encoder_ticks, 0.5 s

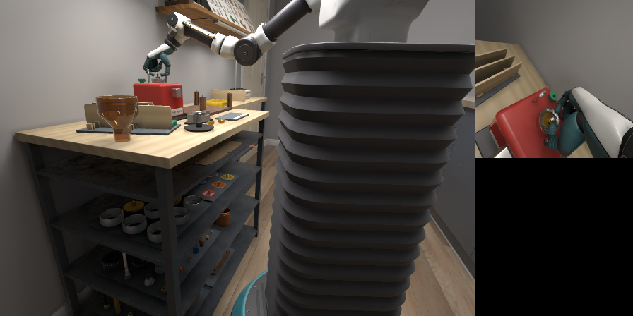R joints 44 28 68 30 -75 -16, 622 -448 1013, 4 -3 -100, 100 8 3, 12, tips 17 28 106, 17 66 108, 7 44 73, -10 41 64, -22 40 58. Torso joints 417. Base. Camera 256 624 1025, 2 -95 -32, -100 -3 2
2553,2362,2817,2386,1190,1871,12,17,28,106,17,66,108,7,44,73,-10,41,64,-22,40,58,417,0,0,2048

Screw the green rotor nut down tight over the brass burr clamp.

2576,2368,2837,2385,1149,1880,12,17,27,106,18,67,108,7,44,74,-10,40,66,-21,39,59,417,0,0,2048
